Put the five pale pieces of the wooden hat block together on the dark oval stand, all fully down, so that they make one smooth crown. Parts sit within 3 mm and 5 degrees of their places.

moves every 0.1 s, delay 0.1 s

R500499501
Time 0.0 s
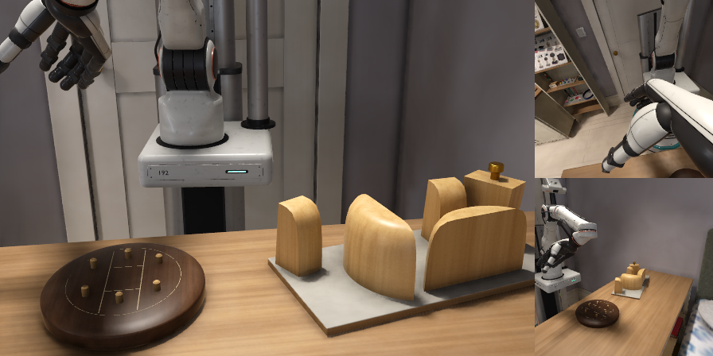C520 R401536481428568512524508597136t521485675i530648677m506649678r482650673l460647646e450473541

hold
Ri501500500m501500500r500485502l500497502
Ri503500500m502500500r501441491l502469509
Rm503500500r502416458l509424494
Ri503501500r503428424l511413455
Rr501466433l506444432
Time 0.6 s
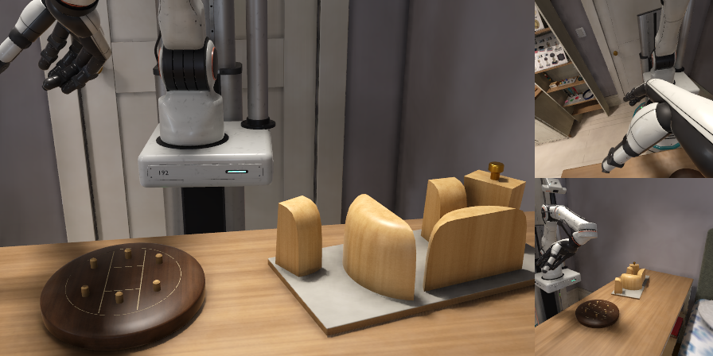C520 R401536481428568512524508597136t521485675i533648677m508649678r484574648l466590651e450473541

Rr501493464l502483451
Rr501500491l501501480
Rr501500497l501502494
R500497501r501501498
R500490501l500501496e500491500
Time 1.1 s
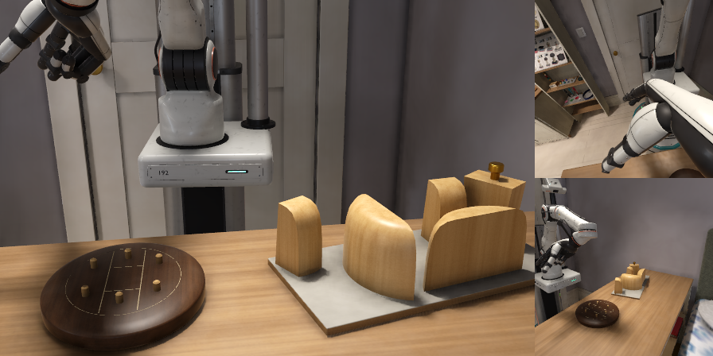C520 R401536481428568512524508597136t521484675i534648677m509649678r486556594l470555587e450473541

R499481501e500482500
R499475501e500477501
R500476502e500478501
R500478501e500479500
R500484501e500480499
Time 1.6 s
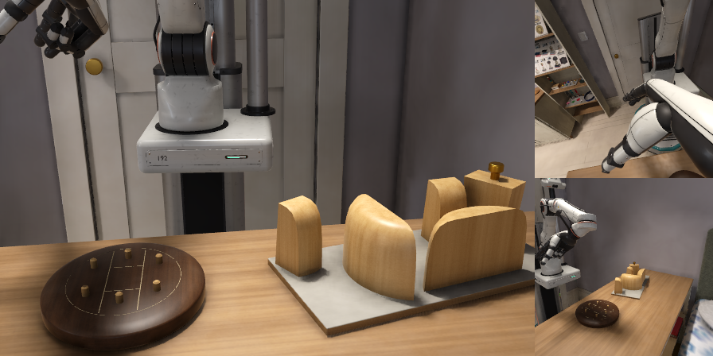C520 R401526481428568512524508597136t521484675i534648677m509649678r486557593l470555585e450464541

R500493501
hold
hold
hold
hold
R512499501500499497500t500503501i500497501m500497500
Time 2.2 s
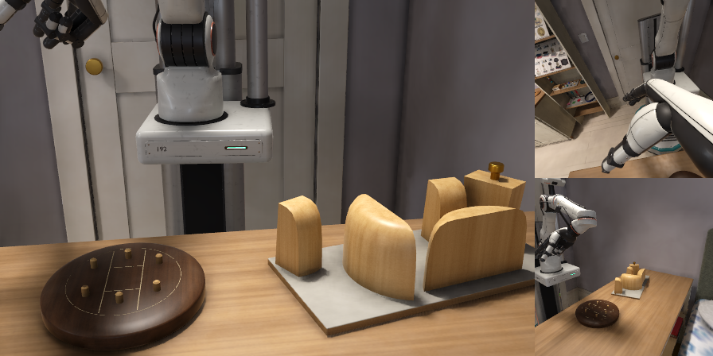C520 R401523481428568512524508597136t521484675i534648677m509649678r486557593l470555585e450459541

R525499500500498494500t500508502i500491501m500492500
R538501500499496491500t500511501i500488500m500488500
R546504500499495489500t500511501i500490500m500488500
R549507500500495488500t500510499i500491499m500488500
R551509499500495487500t500510500i500488500m500488500
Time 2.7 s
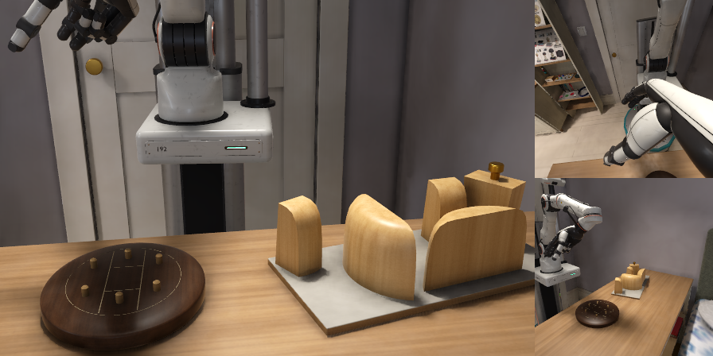C520 R416524480436577508519506598119t522496677i534635678m509637678r486557593l470555585e454458543

R551511499500495486500t500511500i500489500m500488500
R549512499500495486500t500512500i500488500m500488500
R549514499500495486500t500511500i500488500m500488500
R550515499500496486500t500510500i500490500m500490500
R549515499500495486500t500509500i500495500m500495500
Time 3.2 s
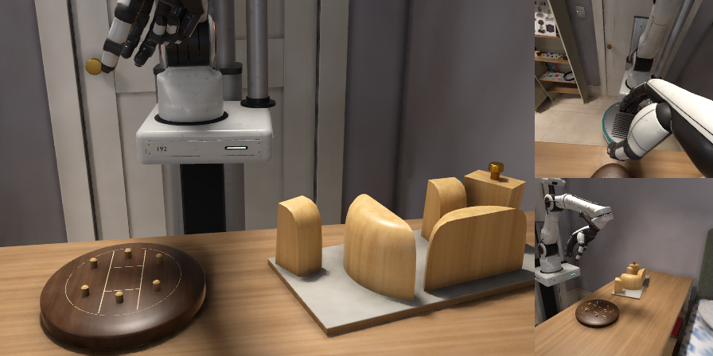C520 R445531479455589503511502599084t522512677i534617678m509619678r486557593l470555585e460458544

R549515499500495486500t500503500i500498500m500497500
R548515499500495486500t500503500
R548516498500495486500t500501500i500498500m500498500
R547516498500495486500t500506499i500496499m500496499r500500497l501500497
R549517498500495485500t500501500i500500499m501500500r500500501l501500500
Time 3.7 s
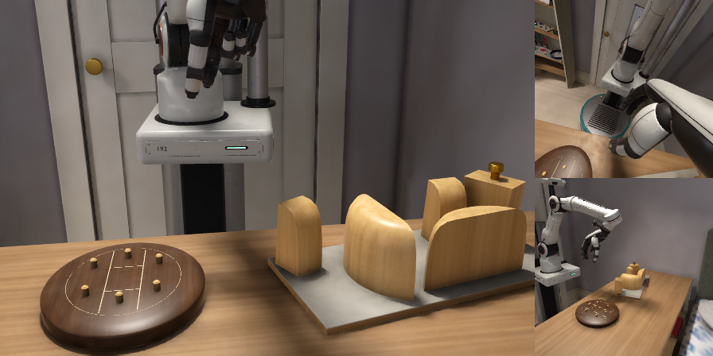C520 R473541477477597501502500600071t522520677i534612678m509612678r486557593l470555585e465460541

R548517498500495485500i500501500m500501500
R548517497501495485500l500500502
R548517498501495486500
R547516497500496486500
R548516498500496485500
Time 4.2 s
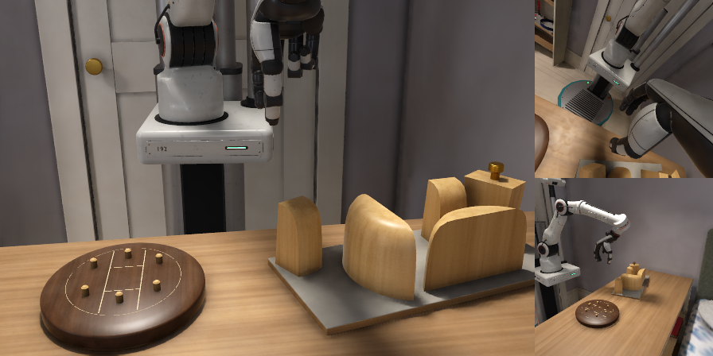C520 R501551476500600502492498600069t522521677i534612678m509612678r486557594l470555585e472465535

R548516497501495485500
R549516497501495485500
R549516497501496486500
R549515497501497486500
R549514497501496485500
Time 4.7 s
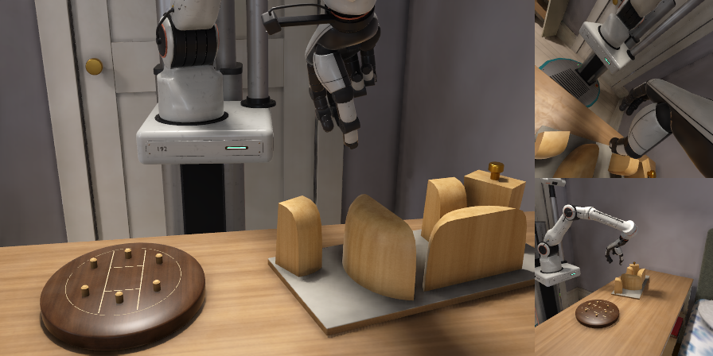C520 R530560474524597507483497599069t522521677i534612678m509612678r486557594l470556585e481473528

R549512496502496485500
R548510496502497486500
R544508497501498488500
R537505497501498489500
R527502498500498491500
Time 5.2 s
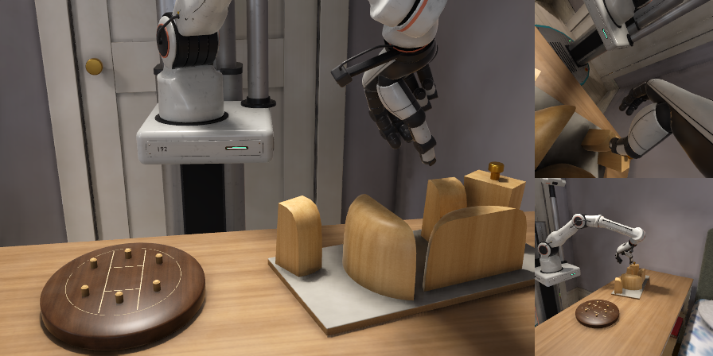C520 R557566473544589514476497597069t522521677i534612678m509612678r486557594l470556585e491487520

R517501498500499494500
R508499499500500496500
hold
hold
hold
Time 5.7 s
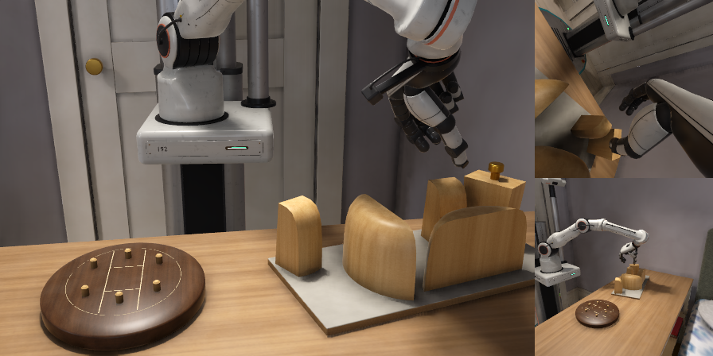C520 R566567472551585516474497596069t522521677i534612678m509612678r486557594l470556585e494493518

hold
hold
R498498501
R498497501
hold
hold
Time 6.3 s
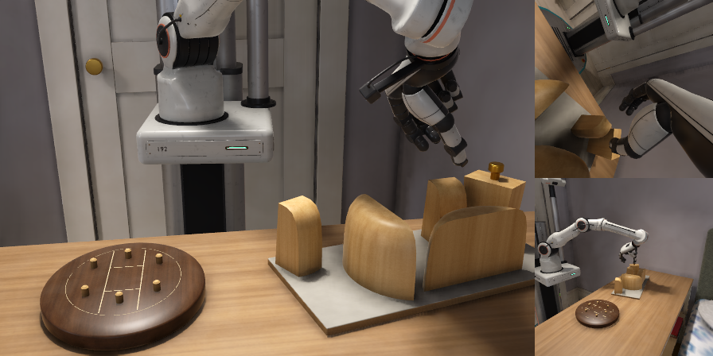C520 R566566472551584516474498597069t522521677i534612678m509612678r486557594l470556585e494492518

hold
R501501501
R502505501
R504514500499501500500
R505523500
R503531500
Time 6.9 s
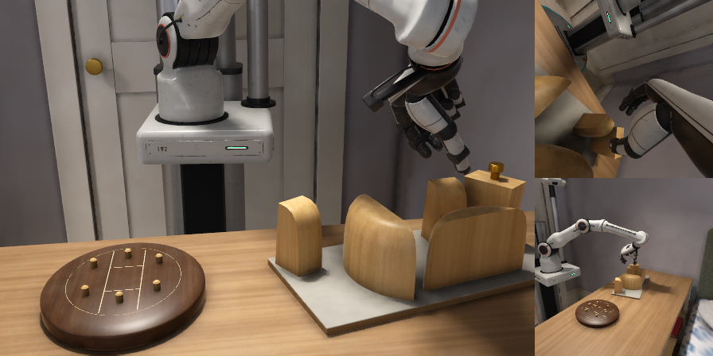C520 R568571471551585515475498597069t522521677i534612678m509612678r486557594l470556585e494494518

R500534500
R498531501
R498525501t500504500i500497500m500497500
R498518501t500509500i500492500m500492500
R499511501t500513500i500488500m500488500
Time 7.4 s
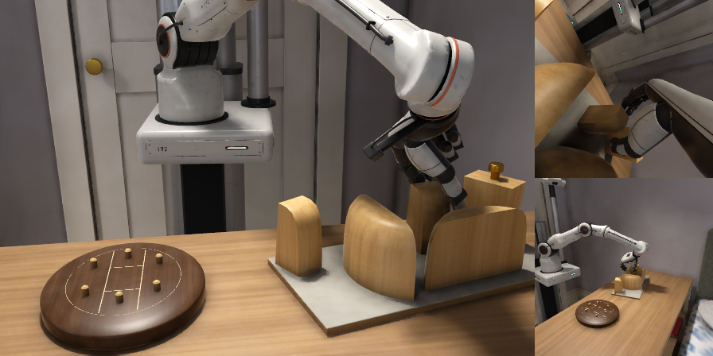C520 R568587471551585515475498597066t522523677i534610678m509611678r486557594l470556585e496500515

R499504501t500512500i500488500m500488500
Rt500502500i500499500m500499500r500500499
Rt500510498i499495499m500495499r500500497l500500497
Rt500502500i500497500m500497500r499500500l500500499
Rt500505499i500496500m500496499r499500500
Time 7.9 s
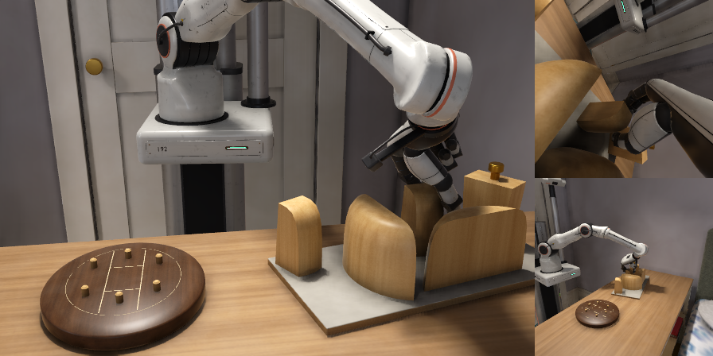C520 R568589471551585515475499597040t522537676i533598678m509599677r486557593l470556584e497501515

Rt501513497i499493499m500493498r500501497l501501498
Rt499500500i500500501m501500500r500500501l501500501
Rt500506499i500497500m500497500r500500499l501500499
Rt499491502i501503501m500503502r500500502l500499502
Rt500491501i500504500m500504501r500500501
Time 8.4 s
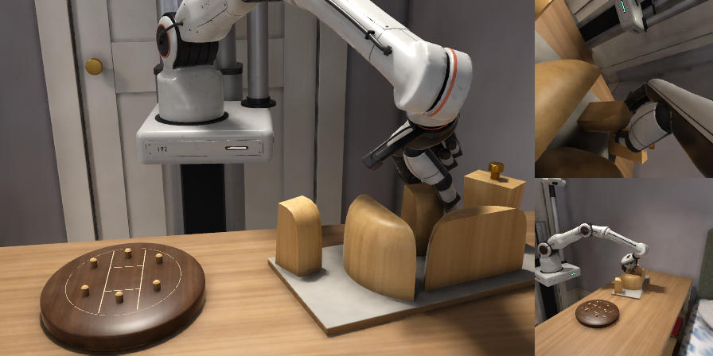C520 R568589471551585515475499597029t521543675i533594678m509594677r486557593l470556583e497501515

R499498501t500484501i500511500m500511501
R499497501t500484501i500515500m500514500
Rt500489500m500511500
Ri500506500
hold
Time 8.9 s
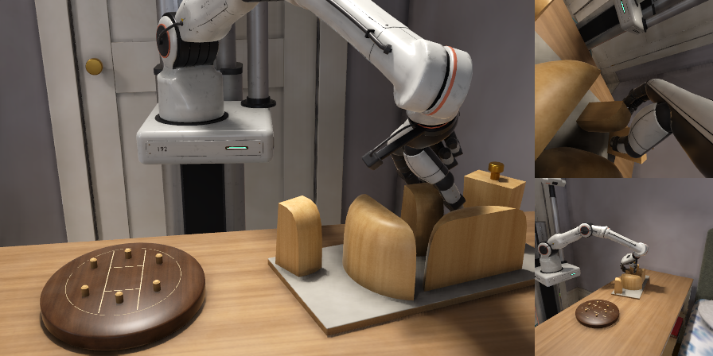C520 R568589471551585515475499597064t521524677i534609678m509609678r486557594l470555584e497501515

hold
R499490501
R499479501
R499466500
R499461501500499500500
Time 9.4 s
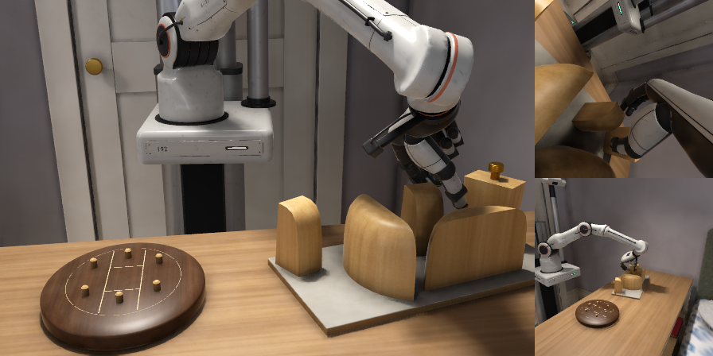C520 R568583471551585514475499597065t521523676i533610678m509610678r486557594l470555584e496499516

R499468501498496496500
R498482501496493491500
R497491501495490487500
R496494501495489486500
R497496501494489486500
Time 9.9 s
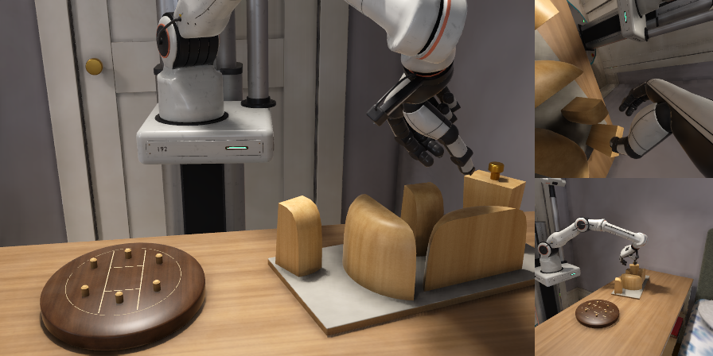C520 R568571471562577516464510593065t521523676i533610678m509610678r486557594l470555584e493491518

R497497500494489486500t500498500i500502500m500502500
R497496500494489486500t500495500i500505500m500505500
R497496499494489486500
R498495500493489487500
R497497500493489487500
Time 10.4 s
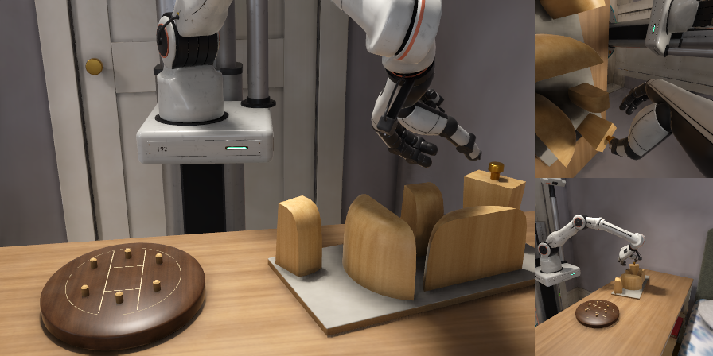C520 R568569471576561522451531582074t521519676i533614678m509614678r486557594l470555584e490487519

R497497500493489486500
R497497499493489486500
R498495499493489487500
R498496500493489487500
R499497500492489487500
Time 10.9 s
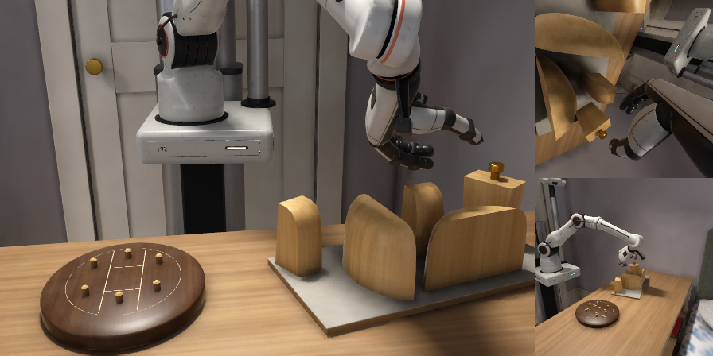C520 R568566471584544533446554565075t521519676i533615678m509615678r486557594l470555584e487485520

R499497499492489487500
R498495499492490487500
R498496499492490487500
R498496499492489487500
R499496499492489487500
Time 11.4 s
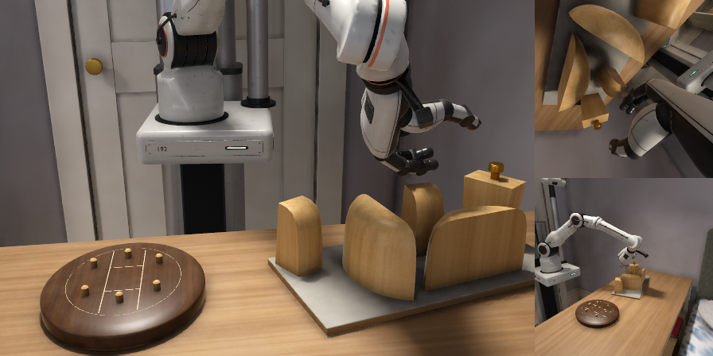C520 R568564471585528545451575544075t521519676i533615678m509615678r486557594l470555584e485484520

R499496499492489487500
R499496499491490487500
R499495499491490487500
R499494499491490488500
R499496499491490488500
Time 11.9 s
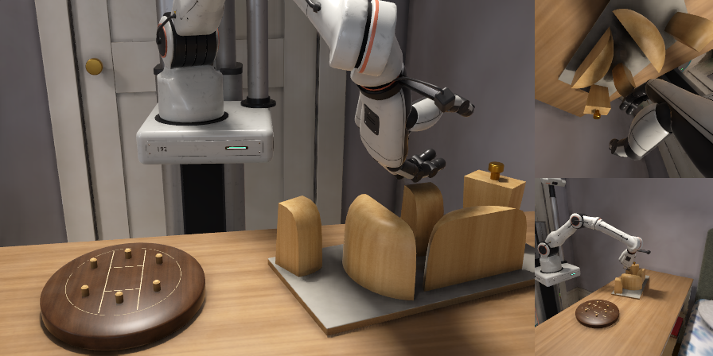C520 R567562471579516559465591522075t521519676i533615678m509615678r486557594l470555584e484485518

R499496499491489487500
R499495499491489488500
R499494498490490488500
R499494499490490488500
R499495499490490488500
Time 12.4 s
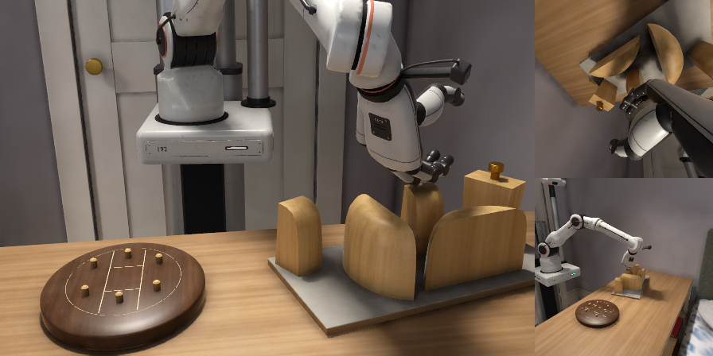C520 R567559470568511572485599499075t521519676i533615678m509615678r486557594l470555584e484486517

R499495499490490488500
R498495498490490488500
R498495498490490488500
R497495498490490489500
R497496499490490489500
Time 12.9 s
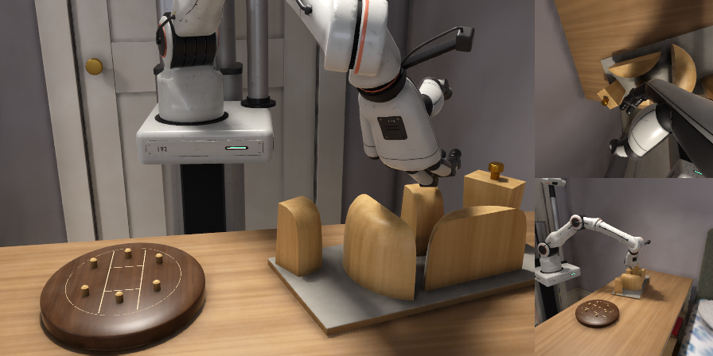C520 R566557469555512583509597480075t521519676i533615678m509615678r486557594l470555584e483487516

R497497498489490488500
R497498498489490489500
R496499498489490489500
R496500499489489489500
R497500499489490489500
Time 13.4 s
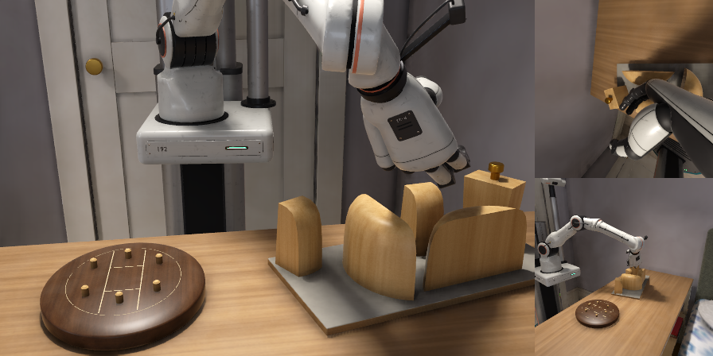C520 R564557468540520589535587465075t521519676i533615678m509615678r486557594l470555584e483488515

R498500499489490489500
R497500500489490489500
R498501500488490490500
R498500500488490490500
R498501500488490490500
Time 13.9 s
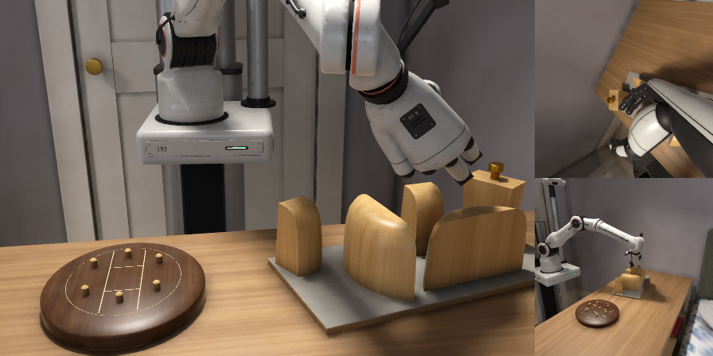C520 R562559467526533590559569457075t521519676i533615678m509615678r486557594l470555584e483489515

R497501500488490490500
R498500501488490490500
R498500501488490491500
R498501501487490491500
R498501501487490490500
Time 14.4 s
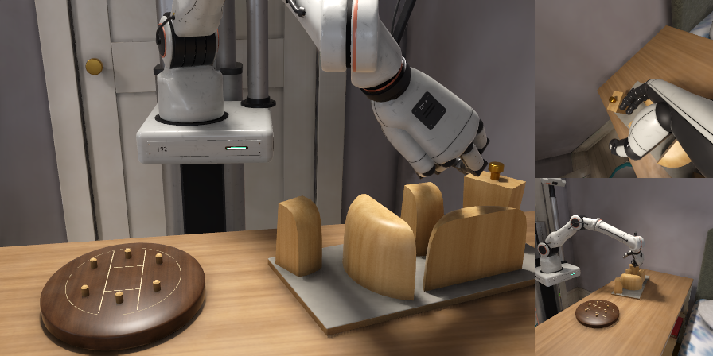C520 R561561467516550585578547458075t521519676i533615678m509615678r486557594l470555584e483488516

R498501502487490491500
R498501502487490491500
R498500502487490491500
R497501502487490491500
R497502502487490492500
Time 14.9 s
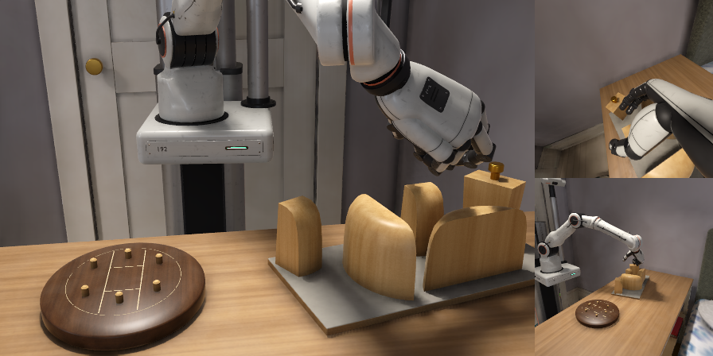C520 R560563466510568573591522466075t521519676i533615678m509615678r486557594l470555584e482484518

R498501502487490492500
R498501502486490492500
R497502503486490492500
R497502503486490492500
R498502503486490493500
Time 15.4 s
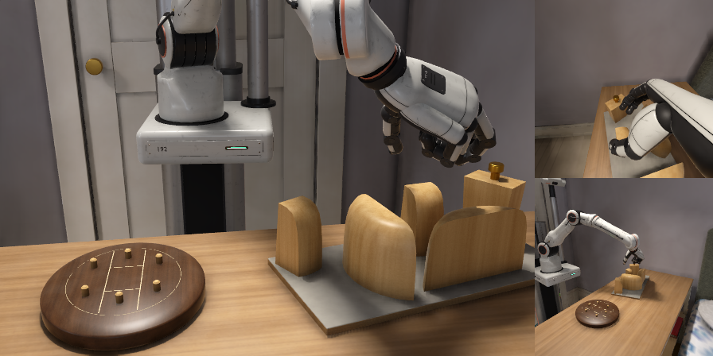C520 R559565466509583555598501482075t521519676i533615678m509615678r486557594l470555584e481480521

R498502503486489493500
R497502504486490493500
R497503503486490493500
R498502504486490493500
R498503504485490494500
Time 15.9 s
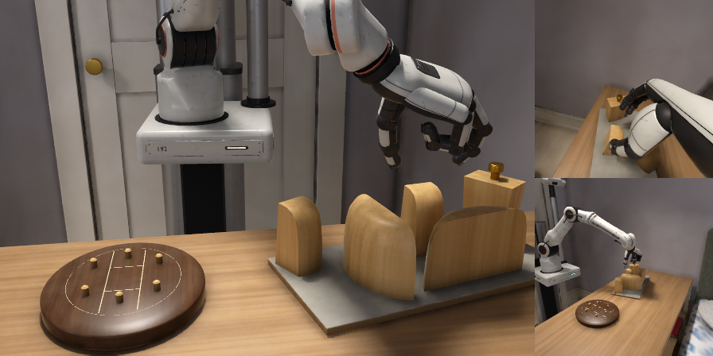C520 R559568466512594533599486503075t521519676i533615678m509615678r486557594l470555584e480475526

R497503504486490494500
R497502503487491495500
R498502502490493496500
R499500502494496498500
hold
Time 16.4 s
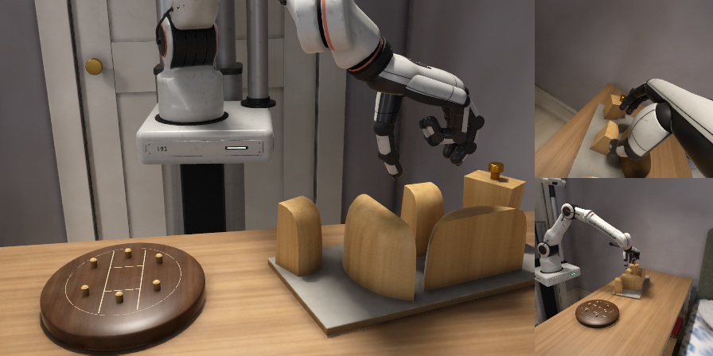C520 R558570466517598513595480523075t521519676i533615678m509615678r486557594l470555584e478470530

R499499501
hold
hold
R499499501498499499500
R499500502497498498500
hold
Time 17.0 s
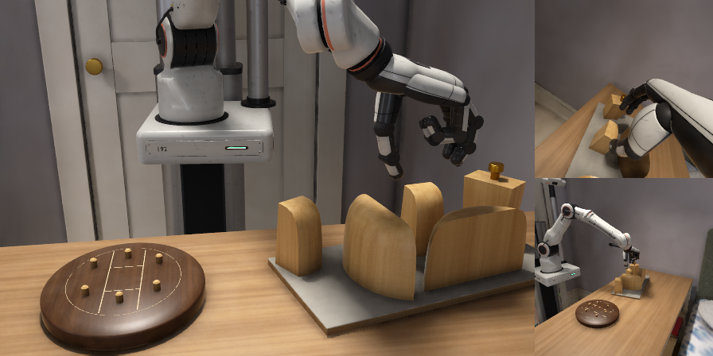C520 R558570466518598511595480525075t521519676i533615678m509615678r486557594l470555584e478470531

R498499501499499500500
hold
R499499501
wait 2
R500502502
R501507502500499500500
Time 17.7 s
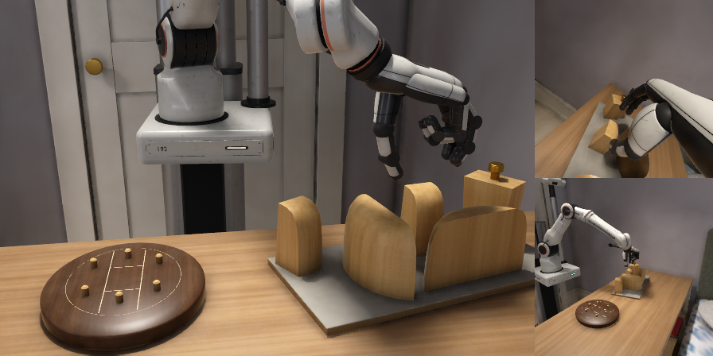C520 R558570466518598510594480526075t521519676i533615678m509615678r486557594l470555584e478470531

R501519502
R500529501501499500500
R499532501
R498529500t500504500i500497500m500497500
R498521501t500510500i500492500m500491500
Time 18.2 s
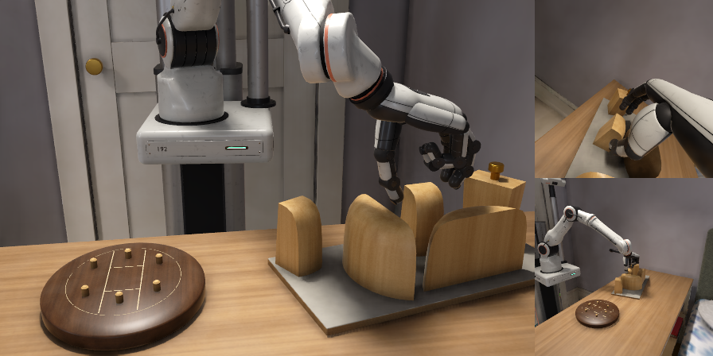C520 R559582466518598511594480528075t521519676i533615678m509615678r486557594l470555584e480474526

R499513502t500513500i500488500m500488500
R499505501t500511500i500488500m500488500
R499501501t500509500i500488500m500488500
Rt500508500i500495500m500495500
Rt500498500i500499500m500499500
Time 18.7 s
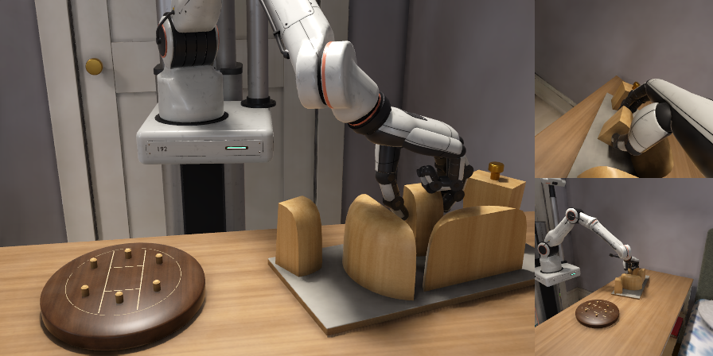C520 R559589467518598511594480527047t521532677i534600678m509600678r486557594l470555584e481477524

Rt501509498i499496499m500496498r500500498l501501498
Rt502519495i499490497m499490496r500500496l501501496
Rt502527493i499486496m499487495r500500496
Rr500500496l501501496
R499497501t502528493i499485497m500486496r500500496l501501497
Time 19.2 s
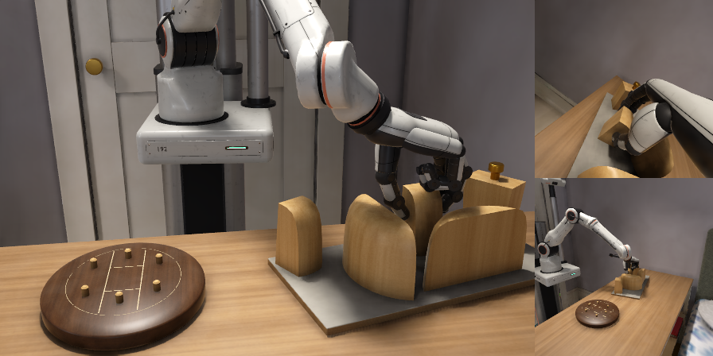C520 R559589467518598511594480528043t521534676i534598678m509598677r486557590l470556581e481477524

R500492501i498486497r500500496l501501497
R500487501r500501496l500501497
R499481500r500501496l500501497
R498480500
R499486500r499501496l500501497
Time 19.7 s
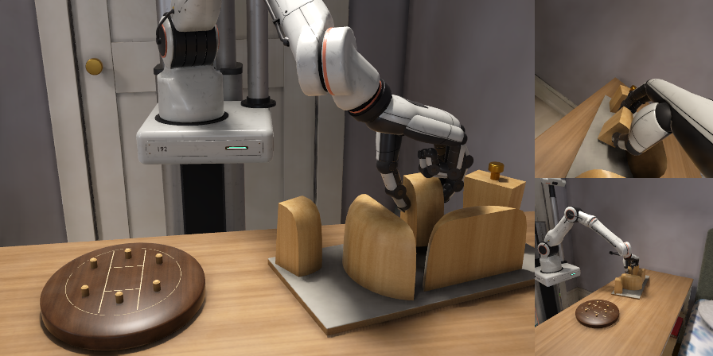C520 R559583467518598511594480528043t521533676i533597678m509598678r486558584l470558576e481475526

hold
hold
Rr500502498l500501499
R499497502500501499500
R498492502500504499500
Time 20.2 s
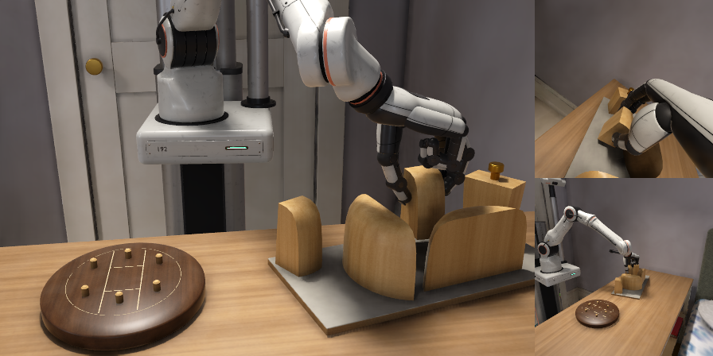C520 R559581466518598511594480527043t521533676i533597678m509598678r486559580l469560573e480474527

R497485501500508500500
R495478500500512500500
R493474501500516500500
R490472501500518500500
R487472501500518500500
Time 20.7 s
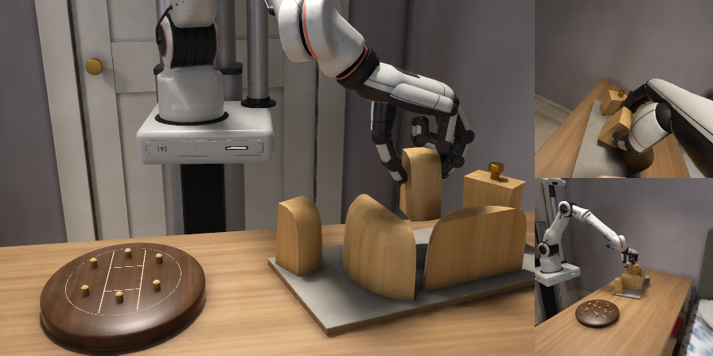C520 R557572466520598507598479507043t521533676i533597678m509598678r486560580l469560573e476466534

R484473499500518500500
R482474499500518501500
R479476499500518501500
R477478499500519500500
R475481499500519500500
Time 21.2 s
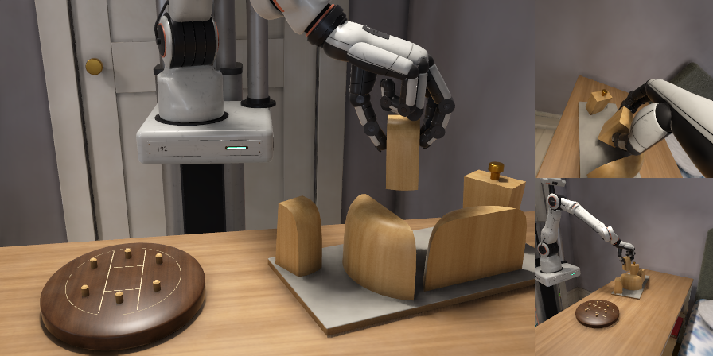C520 R548559465522598501594479472043t521533676i533597678m509597678r486560580l469560573e467455551

R475483499500518501500
R474484498500518501500
R474484498500518501500
R473486498500518501500
R472488498500518501500
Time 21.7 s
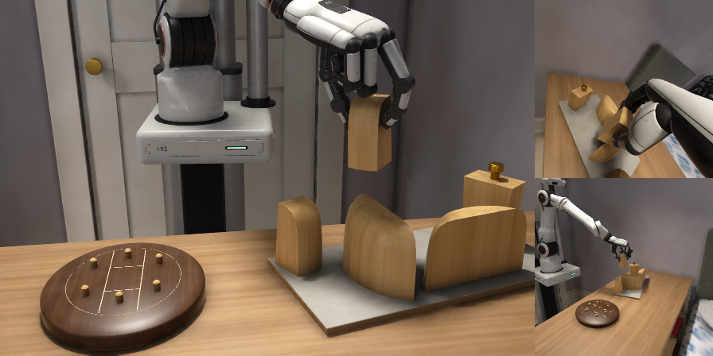C520 R534551464521598494578479441043t521533676i533597678m509597678r486560580l469560573e460450567

R472489498500518501500
R472490497500518501500
R472491497501518502500
R471493497501518502500
R473494497500517502500
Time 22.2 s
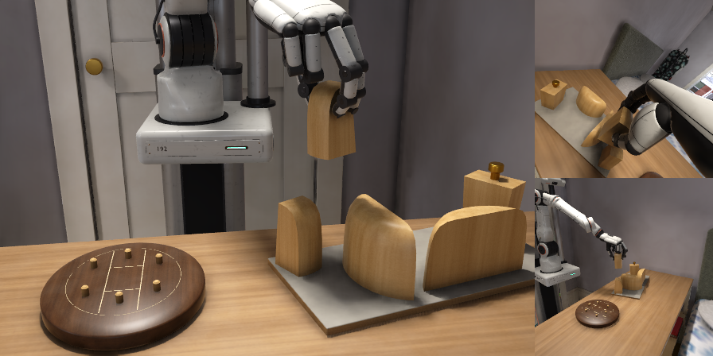C520 R519546462518598489553481418043t521533676i533597678m509597678r486560580l469560573e454448581

R475495497500515502500
R477496497500514501500
R477497497500514501500
R477498498500514502500
R477498497501514502500
